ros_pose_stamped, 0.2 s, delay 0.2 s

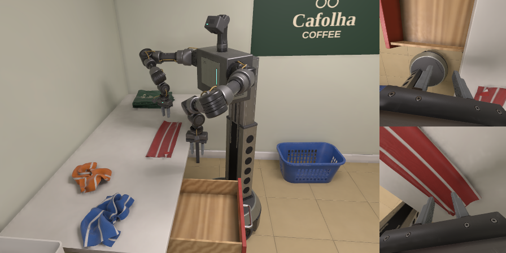R 334 -289 933, 0 2 -100, 40 -92 -2, 39. L 362 252 931, 0 0 -100, 76 -65 0, 46. Base. Camera 908 1342 1723, -37 -81 -46, -90 44 -4
right_pose: {position: {x: 0.3336, y: -0.2890, z: 0.9329}, orientation: {x: -0.979, y: -0.204, z: -0.002, w: 0.008}}
right_gripper: {position: 0.0393}
left_pose: {position: {x: 0.3623, y: 0.2516, z: 0.9314}, orientation: {x: -0.908, y: -0.420, z: 0.000, w: 0.002}}
left_gripper: {position: 0.0457}
base: {forward: 0.0000, left: 0.0000, turn_left: 0.000}

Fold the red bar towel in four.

right_pose: {position: {x: 0.3127, y: -0.3147, z: 0.9228}, orientation: {x: -0.997, y: -0.082, z: -0.004, w: 0.011}}
left_pose: {position: {x: 0.3622, y: 0.2514, z: 0.9315}, orientation: {x: -0.908, y: -0.420, z: 0.000, w: 0.002}}
base: {forward: -0.0002, left: 0.0000, turn_left: 0.001}
